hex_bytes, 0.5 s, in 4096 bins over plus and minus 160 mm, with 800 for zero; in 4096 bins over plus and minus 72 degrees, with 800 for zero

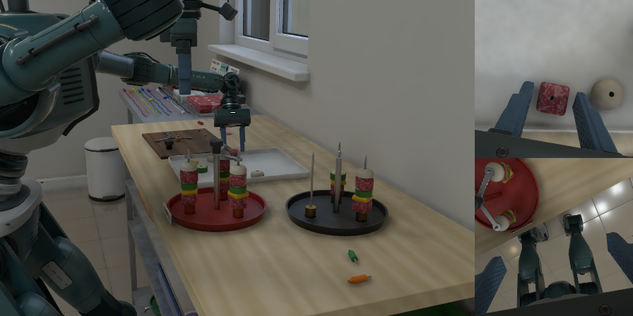R -98 166 1013, 0 100 0, 7 0 -100, 110. L -9 460 1579, 6 88 -46, -99 0 -14, 44. Base. Camera 499, 0 30 95, 100 0 0

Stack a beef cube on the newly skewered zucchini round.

8008008008008008000007C5802870800800800C0F800800800
